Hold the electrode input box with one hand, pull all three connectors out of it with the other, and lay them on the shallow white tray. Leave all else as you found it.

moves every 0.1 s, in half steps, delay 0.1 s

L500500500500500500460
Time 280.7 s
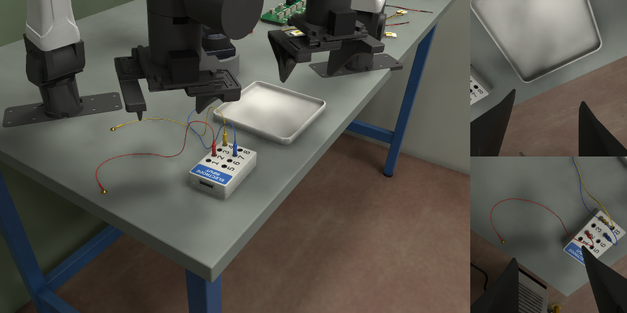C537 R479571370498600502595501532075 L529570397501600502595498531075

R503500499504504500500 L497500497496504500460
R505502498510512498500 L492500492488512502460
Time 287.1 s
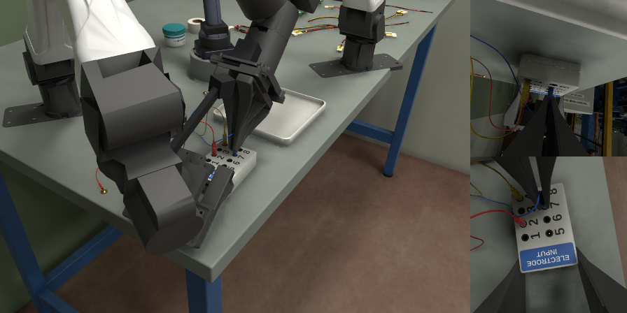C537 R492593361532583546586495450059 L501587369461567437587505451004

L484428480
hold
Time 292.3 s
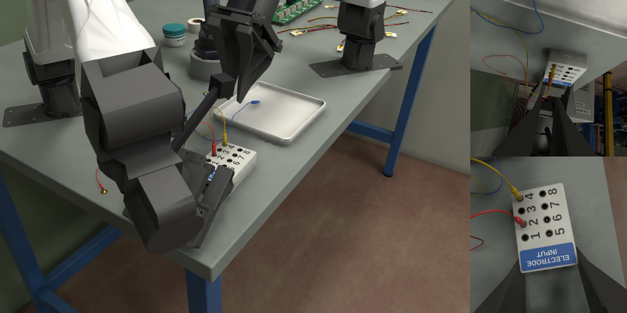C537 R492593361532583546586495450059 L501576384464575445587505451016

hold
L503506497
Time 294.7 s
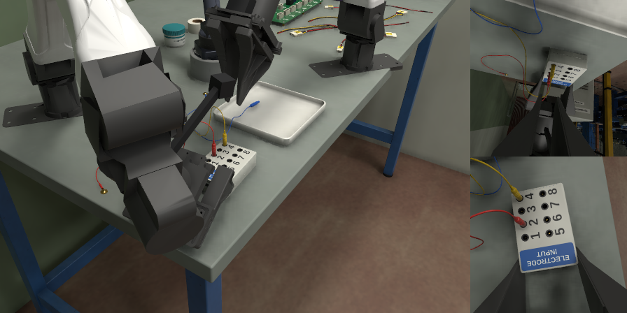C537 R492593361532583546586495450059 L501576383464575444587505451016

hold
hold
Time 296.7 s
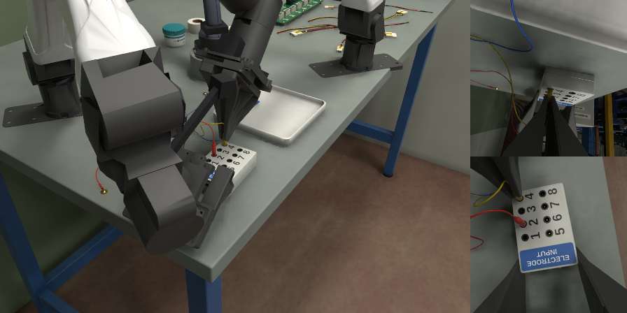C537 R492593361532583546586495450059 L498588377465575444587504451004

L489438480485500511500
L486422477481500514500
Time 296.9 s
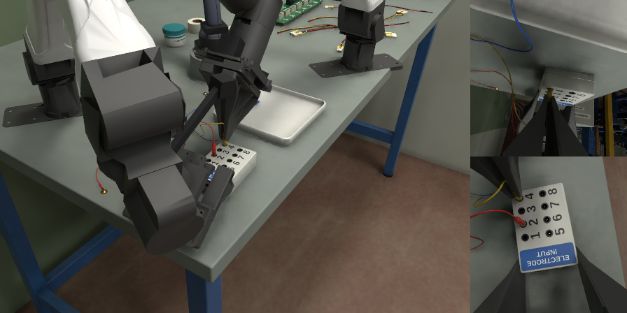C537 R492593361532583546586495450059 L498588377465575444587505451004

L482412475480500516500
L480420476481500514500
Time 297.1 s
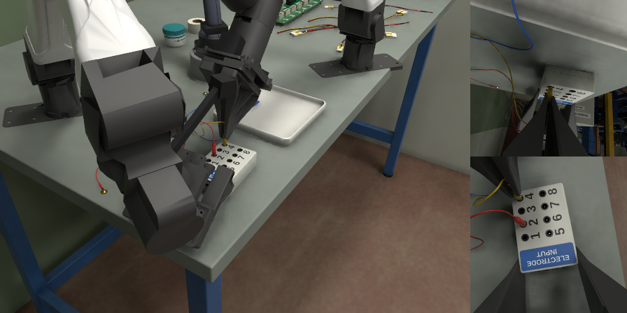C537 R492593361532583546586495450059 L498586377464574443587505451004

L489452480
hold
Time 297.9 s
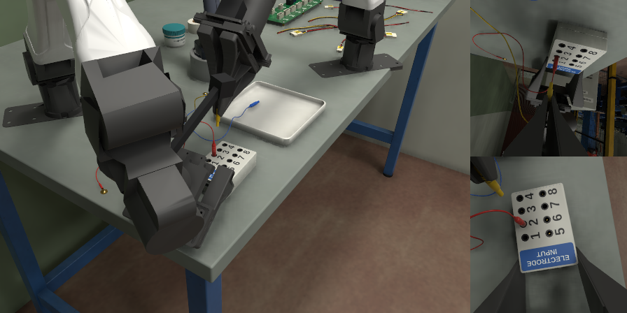C537 R492593361532583546586495450059 L496576374460568438587506451004

L523502544509500493500
L534502568521500487500
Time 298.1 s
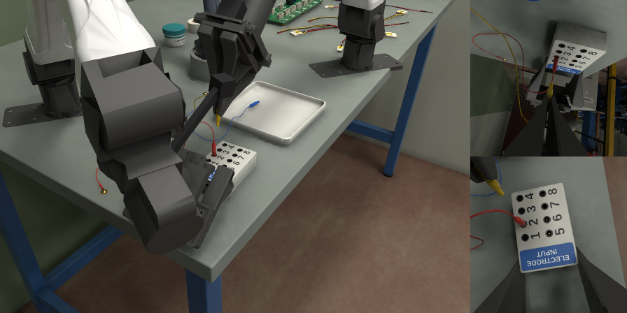C537 R492593361532583546586495450059 L496576375460568438587506451004

L537502578529500482500
L538506574534500480500
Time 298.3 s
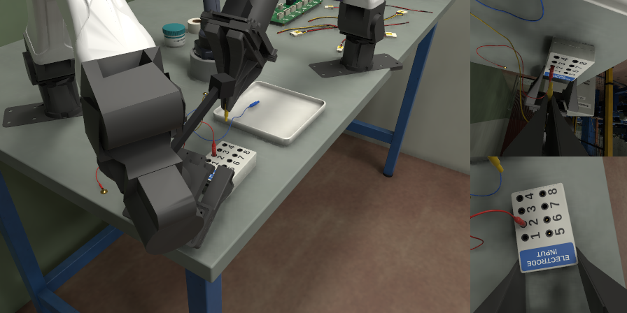C537 R492593361532583546586495450059 L499576381463573443587506451004

L536506565536500480500
L530506558536502480500
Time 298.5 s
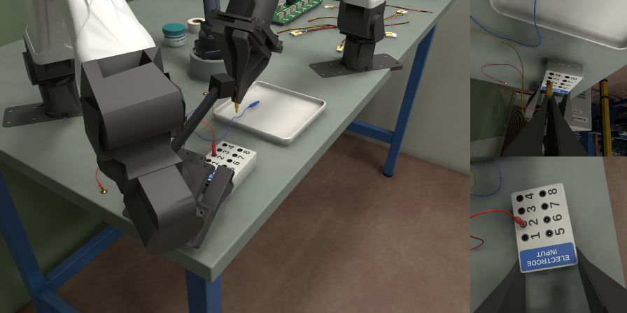C537 R492593361532583546586495450059 L503578388469582452587505452004

L523510555536502480500
L523516549537500479500
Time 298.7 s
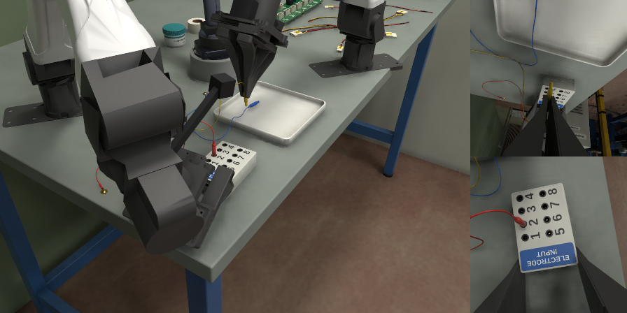C537 R492593361532583546586495450059 L507578394474589462587504451004

L524518547539500479500
L525516545539500479500
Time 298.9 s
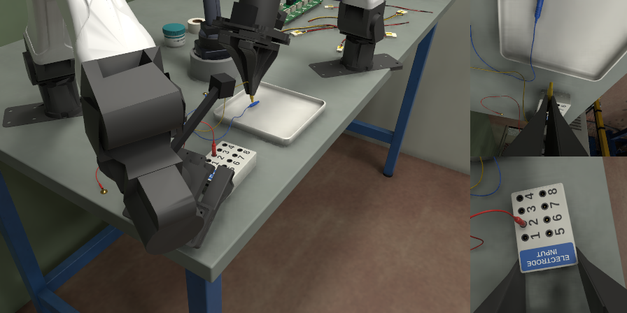C537 R492593361532583546586495450059 L509580398481594473588504452004

L522516546539500479500
L523516544539500479500
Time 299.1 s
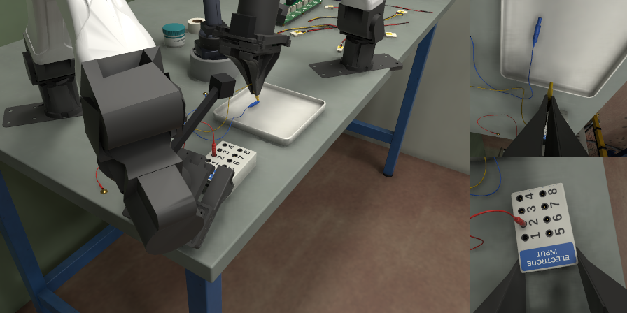C537 R492593361532583546586495450059 L512581403488598485588504452004

L524518542537500479500
L520526536536500480500
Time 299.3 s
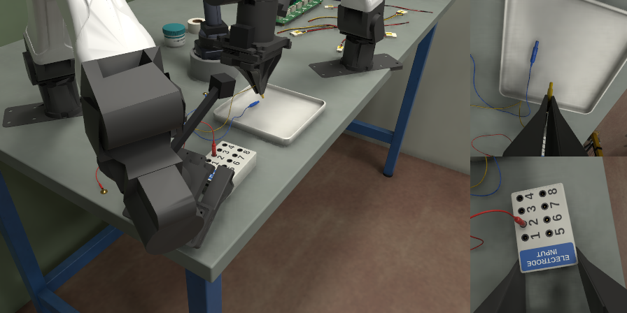C537 R492593361532583546586495450059 L514583407495600497588503452004

L514534528534500482500
L506540518528500484500
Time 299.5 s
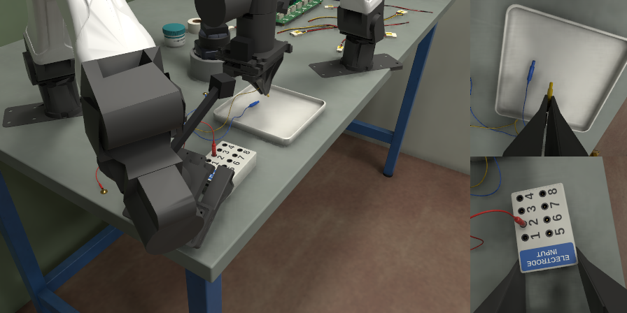C537 R492593361532583546586495450059 L516585411502600509588503452004

L501540509522500490500
L500526500513500495500
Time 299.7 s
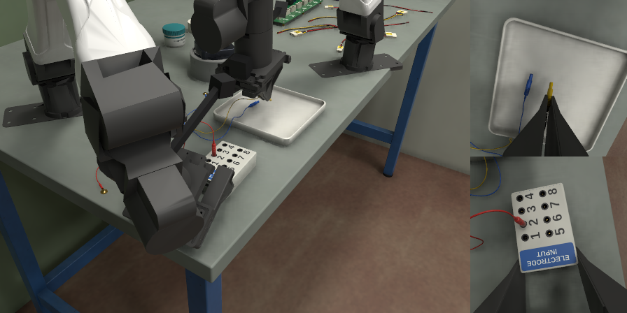C537 R492593361532583546586495450059 L517589413508598519588502452004

L500512500
hold
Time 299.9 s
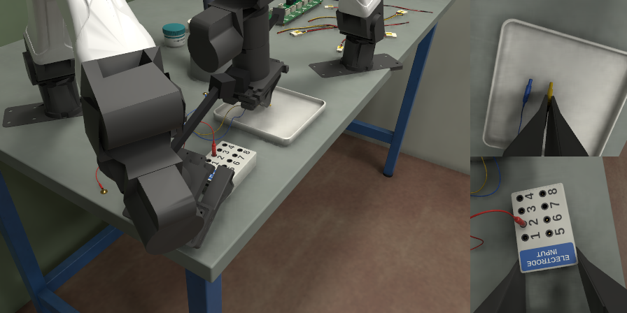C537 R492593361532583546586495450059 L517591413510597523588502453004

hold
L498516499
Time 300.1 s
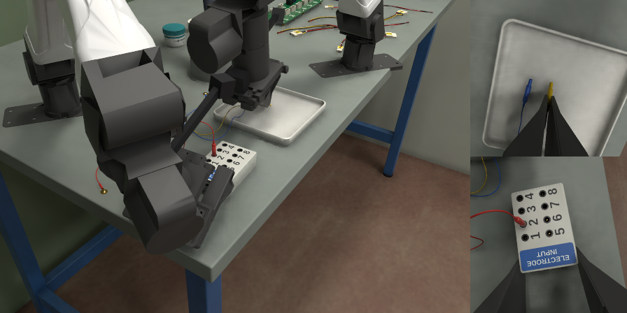C537 R492593361532583546586495450059 L517591413510597523588502453004

L498520499503500499513
hold
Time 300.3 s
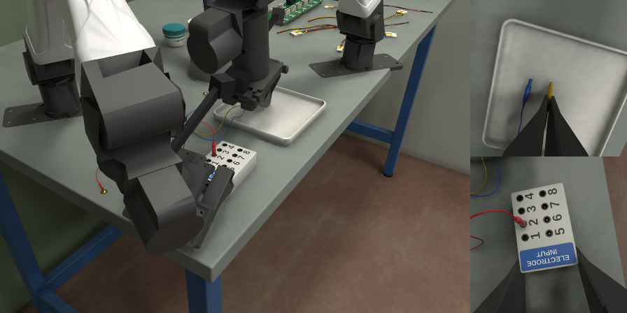C537 R492593361532583546586495450059 L517591413510597523588502452004

hold
hold
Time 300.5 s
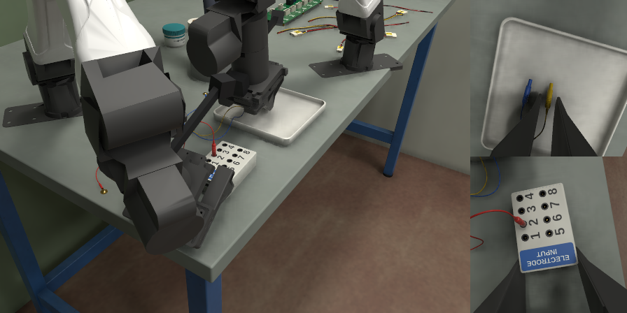C537 R492593361532583546586495450059 L517592413511596524588502453017

L500502500499500502500
L500486500495496502500
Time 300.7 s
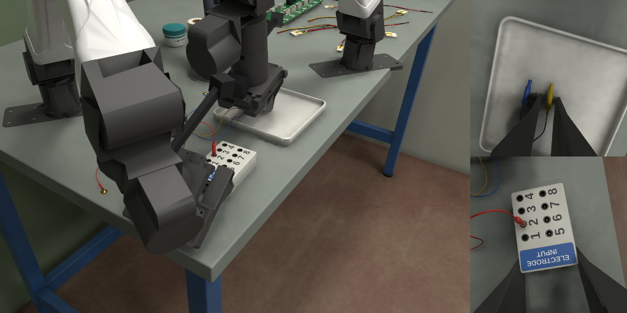C537 R492593361532583546586495450059 L517592413511596524588502453017

L500462500488492502500
L496442490479486504500
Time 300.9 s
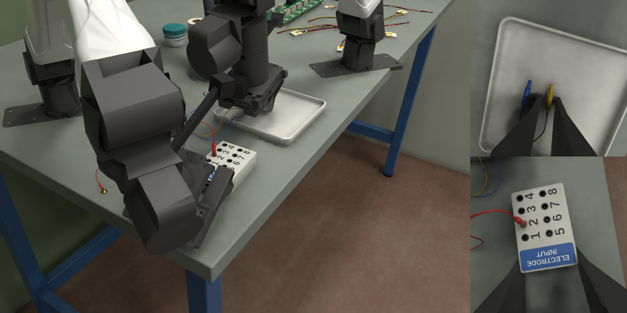C537 R492593361532583546586495450059 L517592413511597524588502453017

L489436485470482505500
L478450476465480505500
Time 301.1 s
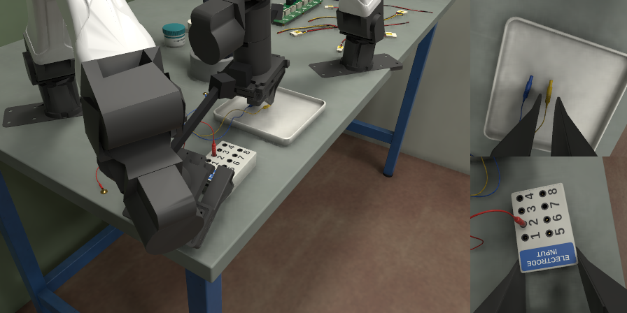C537 R492593361532583546586495450059 L517587413509598518590500457017

L470468468466478503500
L466484462466478503500
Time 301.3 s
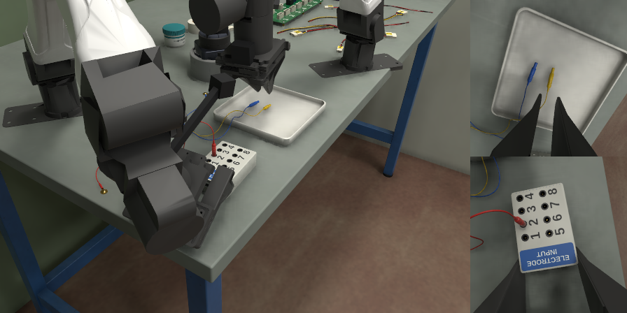C537 R492593361532583546586495450059 L515582411506600508593497463017

L467490460466478503500
L467490460464478504500
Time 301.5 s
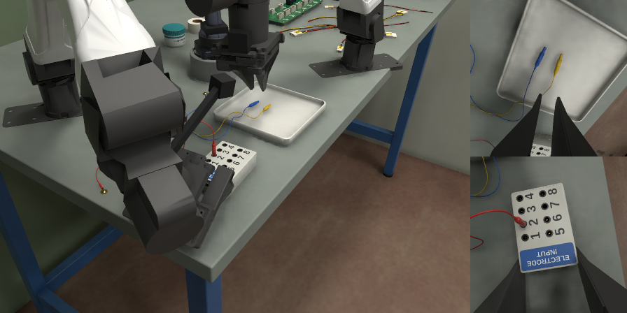C537 R492593361532583546586495450059 L512581407505600498595494470017

L466488458463478506500
L466488458463478506500
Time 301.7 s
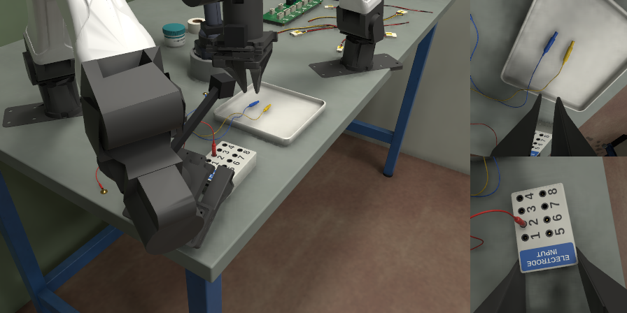C537 R492593361532583546586495450059 L509581404505599487597492478017

L467490460465478505500
L468492463466478503500
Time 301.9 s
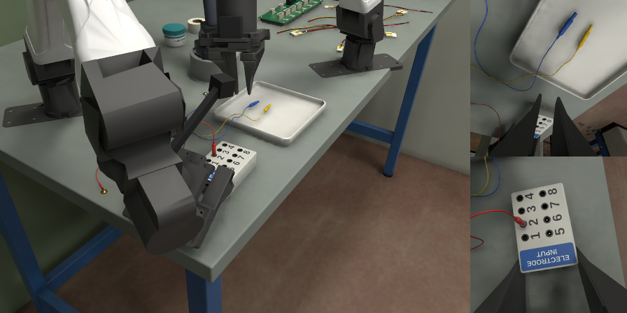C537 R492593361532583546586495450059 L505580399504597476599492486017

L468492463465478505500
L469492461464478504500
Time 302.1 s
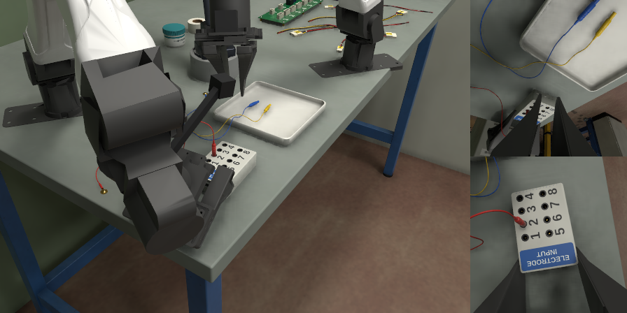C537 R492593361532583546586495450059 L503579396505594466600492494017

L468494456464478504500
L473502450466478503500
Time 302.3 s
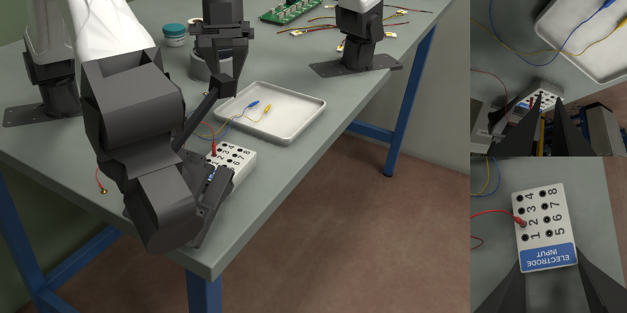C537 R492593361532583546586495450059 L499578392506589455600494502017

L478512439469478502500
L483520437475482503500
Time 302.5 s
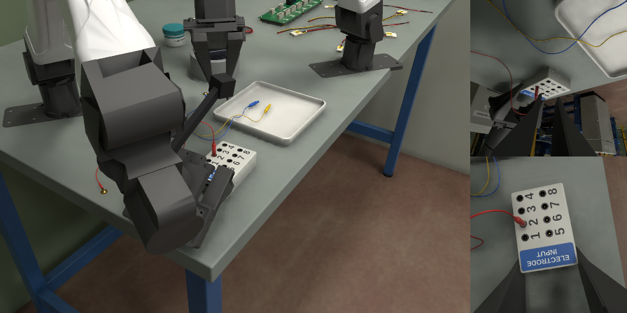C537 R492593361532583546586495450059 L497578388509584446599496510017

L486522446481488503500
L493514465488494502500
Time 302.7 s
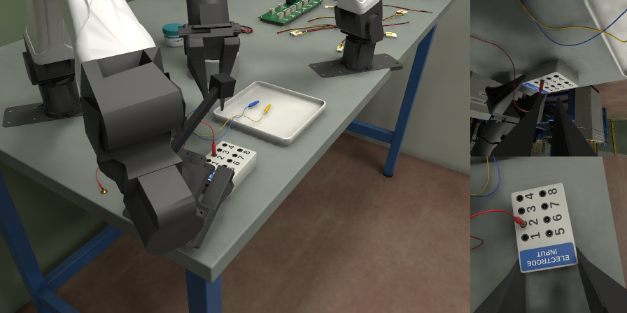C537 R492593361532583546586495450059 L495580382512579439599498516017

hold
hold
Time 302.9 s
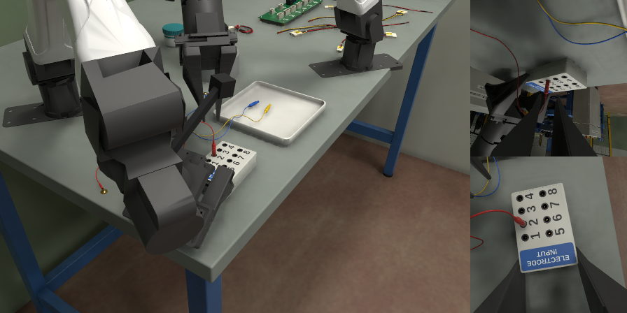C537 R492593361532583546586495450059 L494582378513576437598499519017

hold
L503510482486500498500
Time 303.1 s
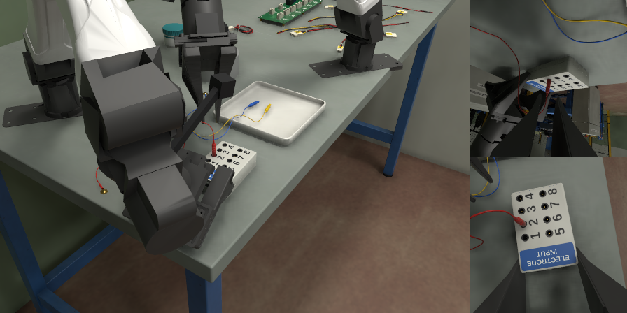C537 R492593361532583546586495450059 L494581378512576436598500519017

L504520469474500496500
L511528463470498494500
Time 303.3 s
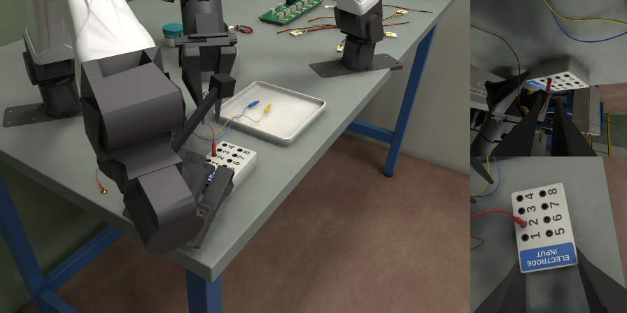C537 R492593361532583546586495450059 L494582377512574434598500518017

L508524464471500497500
L503522467479500498500
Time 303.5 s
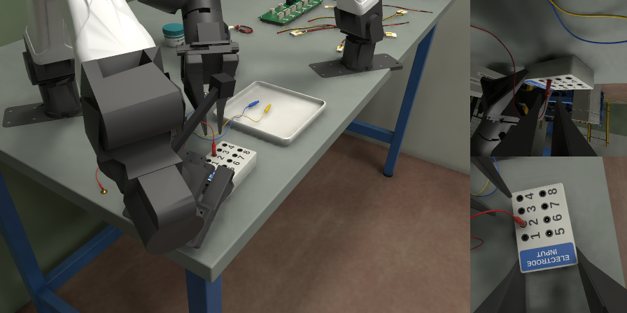C537 R492593361532583546586495450059 L495585374514567427598500519017

L500522474
L501518483
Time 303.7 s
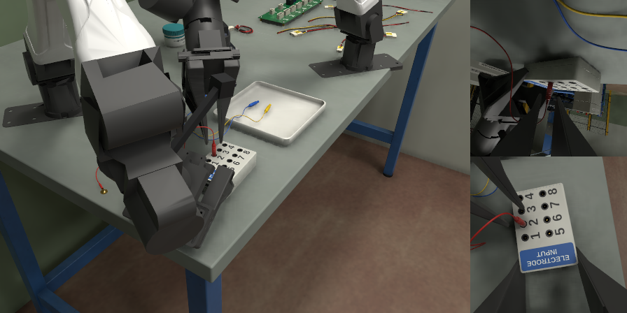C537 R492593361532583546586495450059 L495586370514561422598502519017

L506512492499500497500
hold
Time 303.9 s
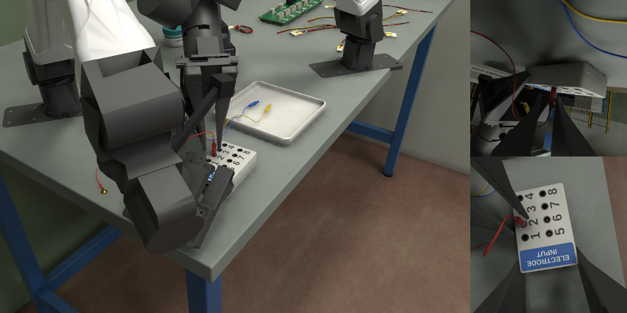C537 R492593361532583546586495450059 L495588368514560421598502518017

L505504498501500498482
hold
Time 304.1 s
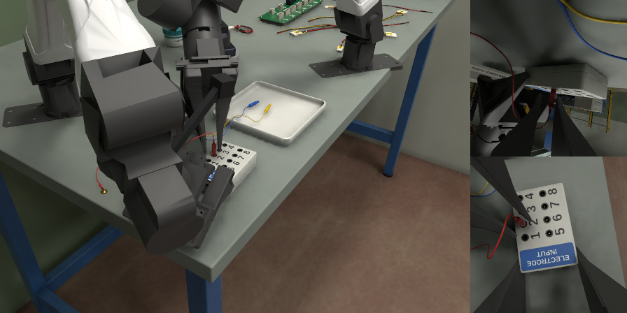C537 R492593361532583546586495450059 L495588368513559421598502518017

hold
hold
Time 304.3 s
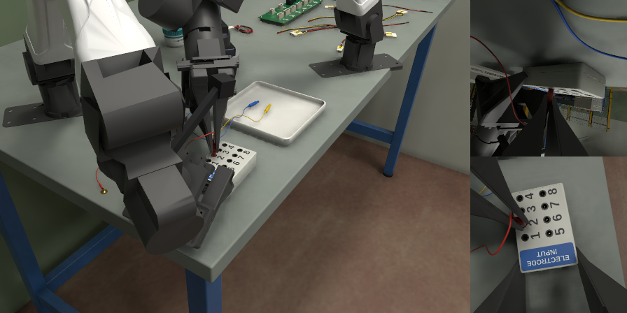C537 R492593361532583546586495450059 L495588368514560421598501518004

L499502497
L498488495496498500500
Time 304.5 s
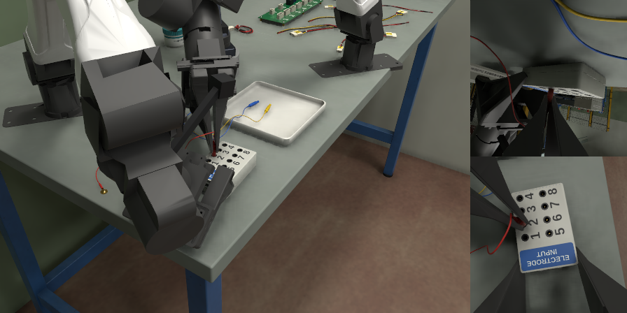C537 R492593361532583546586495450059 L495588368514560421598501518004

L497472492493498501500
L498456488488496502500
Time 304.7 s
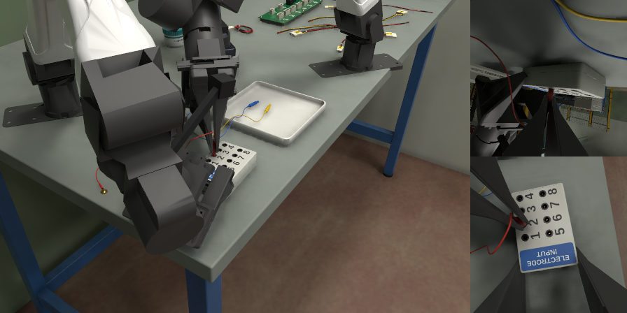C537 R492593361532583546586495450059 L495588368514559421598501518004

L498440488484496502500
L497424486479496504500
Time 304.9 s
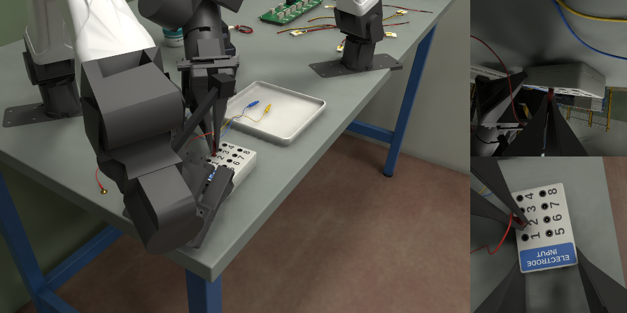C537 R492593361532583546586495450059 L495588368514559421598501518004

L498412484477494503500
L498412484
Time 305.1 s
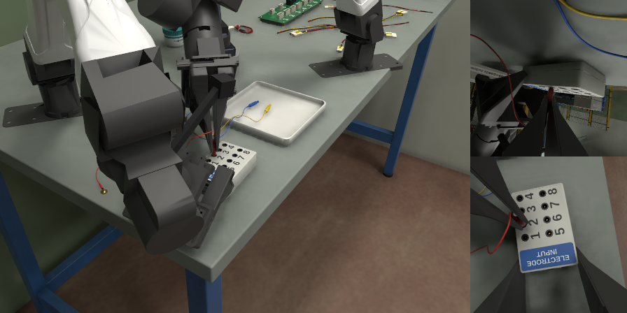C537 R492593361532583546586495450059 L495587369514559420598501518004

L497440486485496505500
hold
